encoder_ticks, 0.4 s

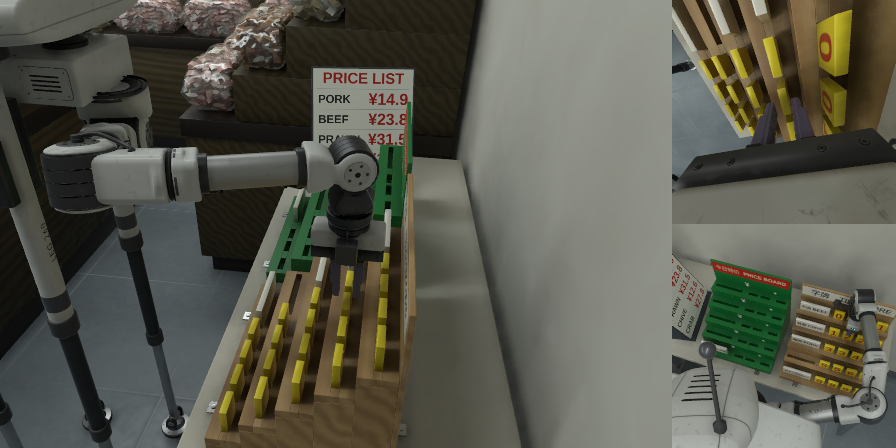R joints 75 105 -89 93 -76 90 -71, 719 -246 242, 1 0 -100, 100 0 1, 22. Torso joints 685. Base. Camera 761 -900 783, -8 84 -54, 99 11 3
2900,3239,1034,3110,1186,3068,1235,22,685,0,0,2048

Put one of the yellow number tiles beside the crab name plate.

2901,3232,1027,3113,1178,3060,1236,22,685,0,0,2048
